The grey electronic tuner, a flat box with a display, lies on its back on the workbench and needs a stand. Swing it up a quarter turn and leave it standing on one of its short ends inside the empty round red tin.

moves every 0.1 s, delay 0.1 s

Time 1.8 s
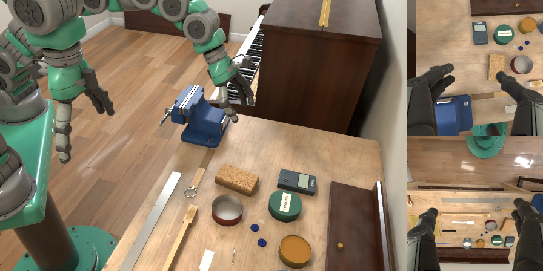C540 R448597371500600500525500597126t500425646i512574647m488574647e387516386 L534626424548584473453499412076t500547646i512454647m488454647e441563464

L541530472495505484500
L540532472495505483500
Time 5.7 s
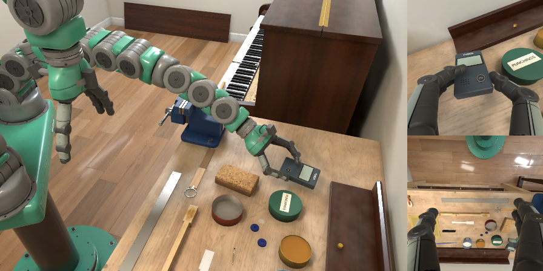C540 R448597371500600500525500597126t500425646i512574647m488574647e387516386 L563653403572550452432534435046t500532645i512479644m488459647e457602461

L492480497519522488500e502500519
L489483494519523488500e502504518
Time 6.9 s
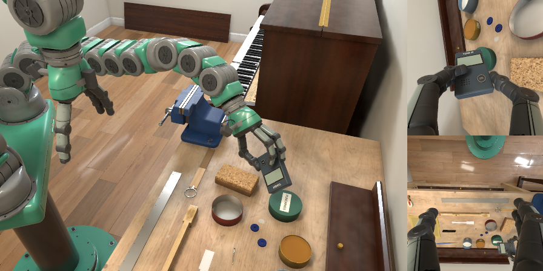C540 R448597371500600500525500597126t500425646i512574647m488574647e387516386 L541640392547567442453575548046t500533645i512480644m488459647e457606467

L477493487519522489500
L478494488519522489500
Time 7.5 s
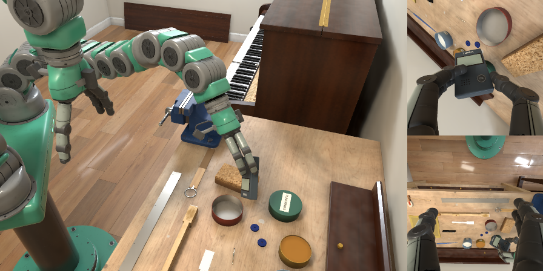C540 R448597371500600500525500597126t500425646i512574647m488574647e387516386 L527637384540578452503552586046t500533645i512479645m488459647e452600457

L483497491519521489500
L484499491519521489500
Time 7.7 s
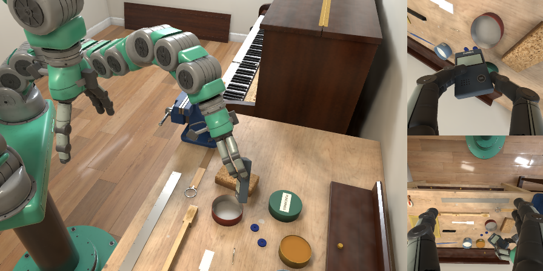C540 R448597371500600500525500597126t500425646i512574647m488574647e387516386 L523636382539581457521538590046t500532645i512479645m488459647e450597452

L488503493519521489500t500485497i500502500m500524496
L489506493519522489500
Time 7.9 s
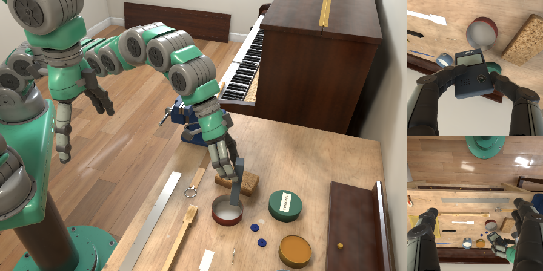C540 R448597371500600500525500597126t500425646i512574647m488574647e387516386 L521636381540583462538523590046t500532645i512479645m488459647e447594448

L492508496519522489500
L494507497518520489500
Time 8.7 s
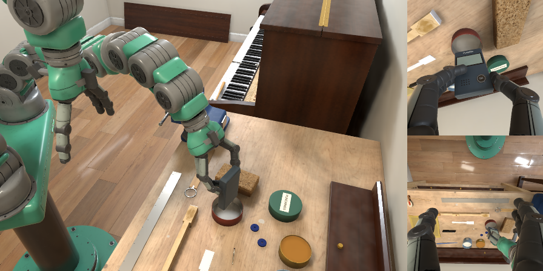C540 R448597371500600500525500597126t500425646i512574647m488574647e387516386 L518640380545586475571482568046t500532645i512478645m488459647e442591440

Lt500485497m500524496
Lt500484496i500503499
L500502499
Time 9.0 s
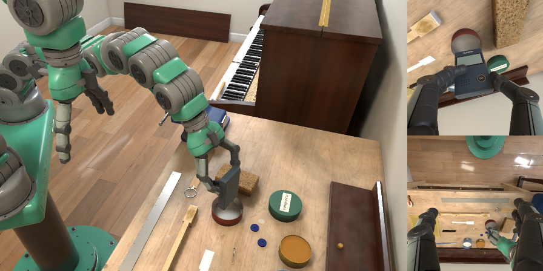C540 R448597371500600500525500597126t500425646i512574647m488574647e387516386 L518640380545586475571483568046t500532645i512480644m488459647e442591440

L500507498501500499500t500485496i500501499m500523496
L500512498t500486497i500499501m500522497
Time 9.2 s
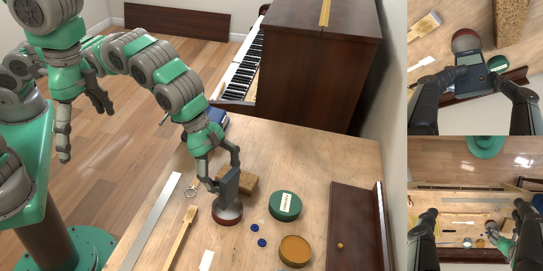C540 R448597371500600500525500597126t500425646i512574647m488574647e387516386 L518642379545586476571482568045t500532645i512481644m488459647e442592440

L499516498
L499518499500500499500t500487497m500523496
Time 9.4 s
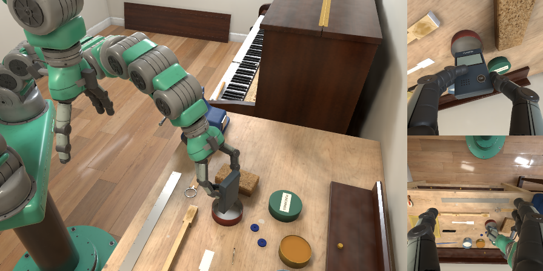C540 R448597371500600500525500597126t500425646i512574647m488574647e387516386 L518646379546586476571481568046t500532645i512479645m488459647e441593439

L500516500i500499500
L501513501m500522497
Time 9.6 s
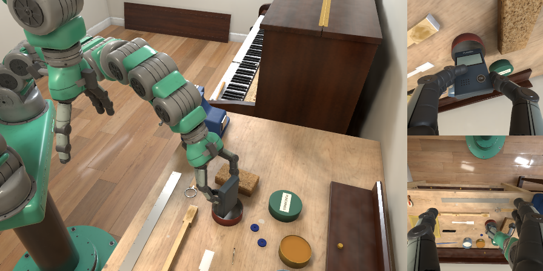C540 R448597371500600500525500597126t500425646i512574647m488574647e387516386 L518649379546585476571481568046t500532645i512479645m488459647e441594440

L500509500t500488498
L500505500
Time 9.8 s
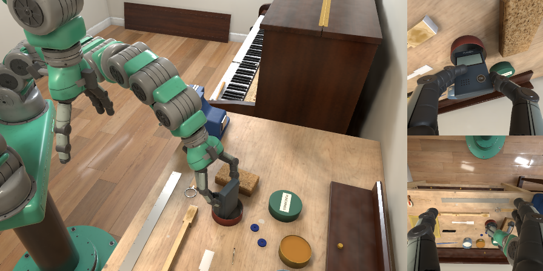C540 R448597371500600500525500597126t500425646i512574647m488574647e387516386 L518651379546585476571481568046t500532645i512479645m488459647e441595440

L500502500t500487497m500523496
hold
hold
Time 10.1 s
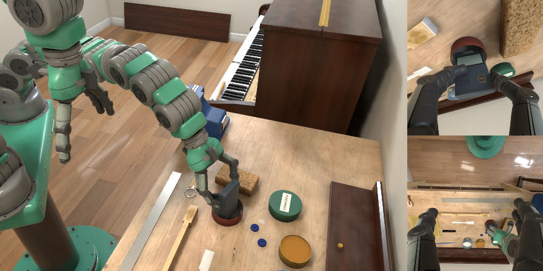C540 R448597371500600500525500597126t500425646i512574647m488574647e387516386 L518651379546585476571481568048t500534645i512479645m488458647e441595440

L500500500
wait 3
Lt500489498m500518498
Lt500496499m500507499
Lt500501500m500499500
Lt500501500i500498500m500499500
Lt500502500i500497500m500498500
Lt500502500i500497500m500498500
Lt500506500i500493501m500495500
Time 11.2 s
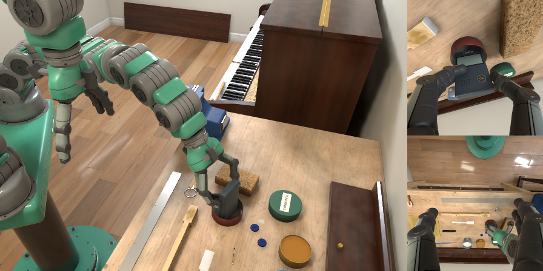C540 R448597371500600500525500597126t500425646i512574647m488574647e387516386 L518651379546585476571481568051t500535646i512477645m488457647e441595440

Lt500511500i500481502m500490500
Lt500511500i500480502
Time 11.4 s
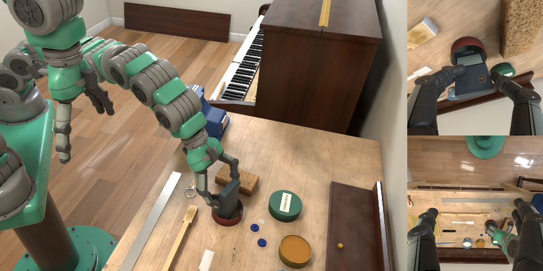C540 R448597371500600500525500597126t500425646i512574647m488574647e387516386 L518651379546585476571481568061t500540646i512471646m488453647e441595440

Lt500507500i500484501m500495500
Lm500500499
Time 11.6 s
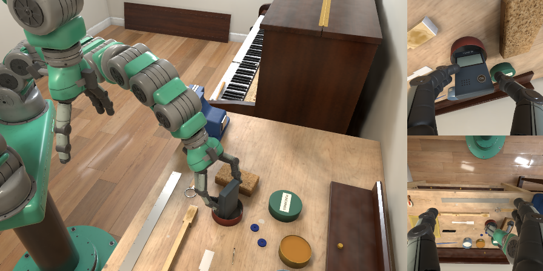C540 R448597371500600500525500597126t500425646i512574647m488574647e387516386 L518651379546585476571481568074t500545646i512460647m488448647e441595440

Li500496500m500503500
Lt500504500i500495500m500500499
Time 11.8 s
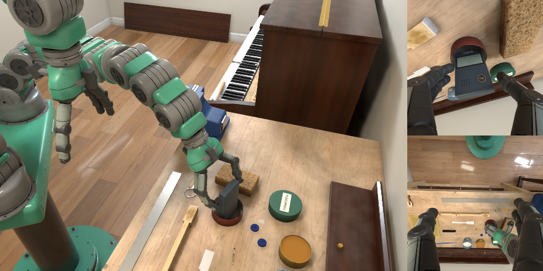C540 R448597371500600500525500597126t500425646i512574647m488574647e387516386 L518651379546585476571481568077t500547646i512455647m488449647e441595440

L499498501t500509500i500490500m500494500
L497495503t500512500i500488500m500491500
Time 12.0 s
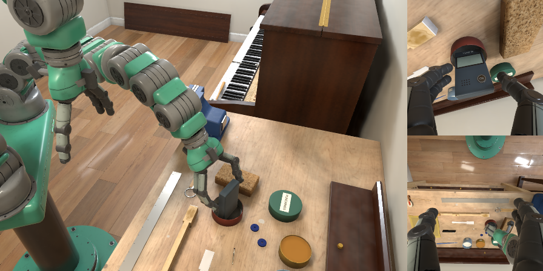C540 R448597371500600500525500597126t500425646i512574647m488574647e387516386 L518651379546585476571481568083t500550646i512452647m488448647e441595440

L493487505m500494500
L490479508m500497500
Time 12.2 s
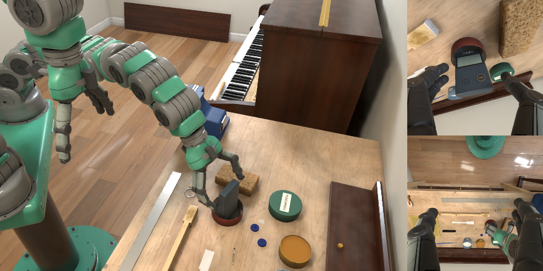C540 R448597371500600500525500597126t500425646i512574647m488574647e387516386 L516649380546585476571481568097t500557646i512444647m488443647e439593441

L486469511
L482463513
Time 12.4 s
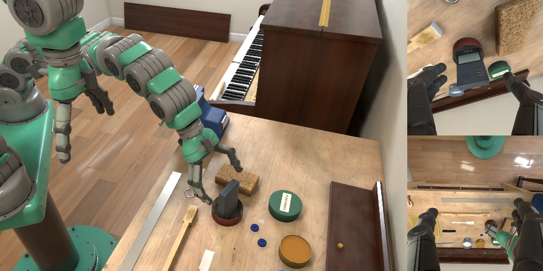C540 R448597371500600500525500597126t500425646i512574647m488574647e387516385 L514642382547585476571480568099t500559646i512443647m488442647e437589444

L483463514
L485467512
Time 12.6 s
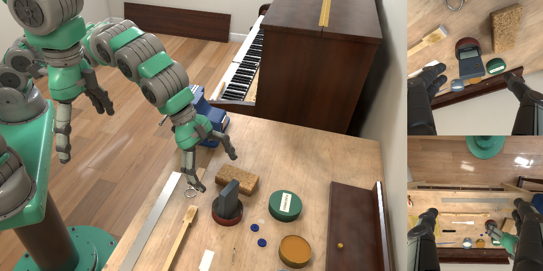C540 R448597371500600500525500597126t500425646i512574647m488574647e387516385 L510635385547585476571480568099t500559646i512443647m488442647e435585448

L488473508
L492482505
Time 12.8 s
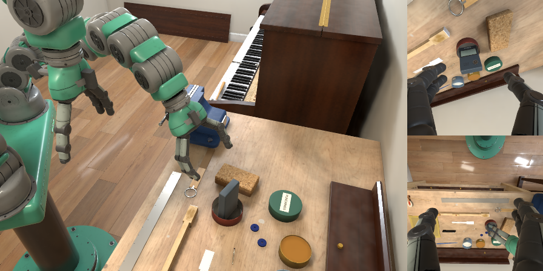C540 R448597371500600500525500597126t500425646i512574647m488574647e387516385 L507628387547585476571480568099t500559646i512443647m488442647e433582450

L496492504
L499497501
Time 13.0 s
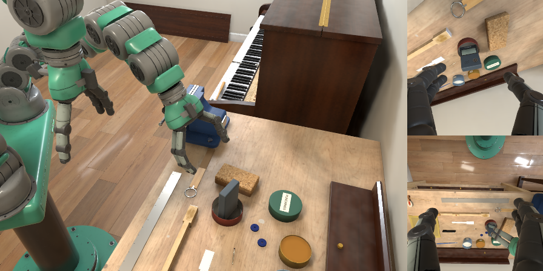C540 R448597371500600500525500597126t500425646i512574647m488574647e387516385 L506627388546585476571481568099t500559646i512443647m488442647e433582451

hold
hold
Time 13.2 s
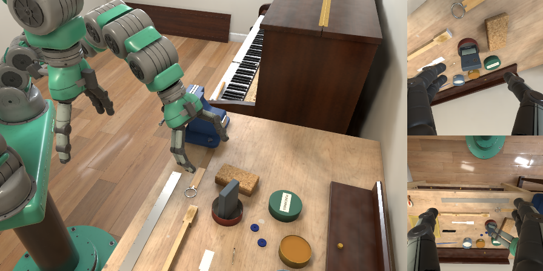C540 R448597371500600500525500597126t500425646i512574647m488574647e387516386 L506627388546585476571481568099t500559646i512443647m488442647e433582451

hold
hold
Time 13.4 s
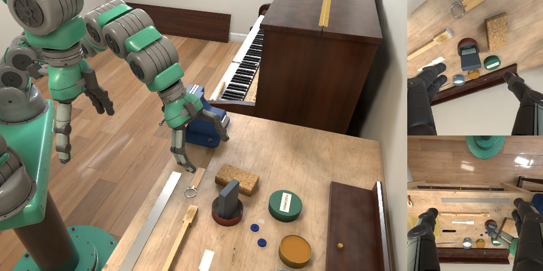C540 R448597371500600500525500597126t500425646i512574647m488574647e387516386 L506626388546585476571481568099t500559646i512443647m488442647e433582451

hold
hold
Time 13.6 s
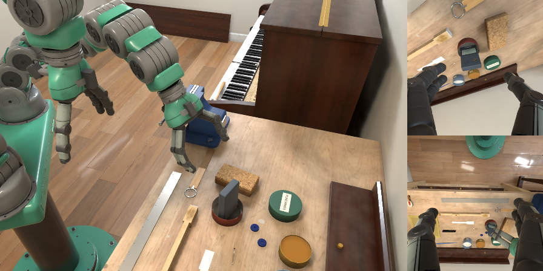C540 R448597371500600500525500597126t500425646i512574647m488574647e387516386 L506626388546585476571481568099t500559646i512443647m488442647e433582451

hold
hold
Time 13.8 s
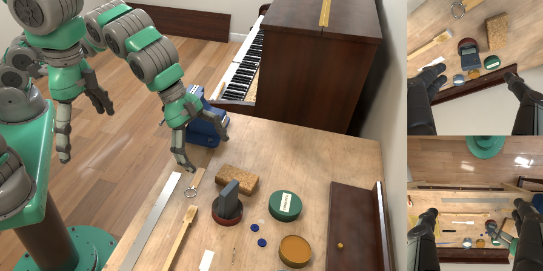C540 R448597371500600500525500597126t500425646i512574647m488574647e387516386 L506626388546585476571481568099t500559646i512443647m488442647e433582451

hold
hold
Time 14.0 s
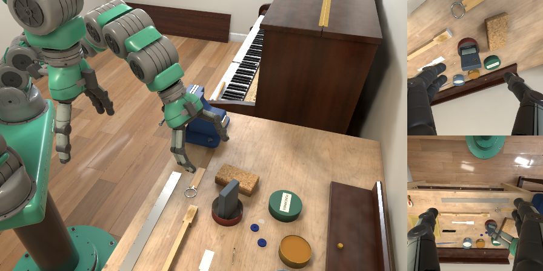C540 R448597371500600500525500597126t500425646i512574647m488574647e387516386 L506626388546585476571481568099t500559646i512443647m488442647e433582451

done
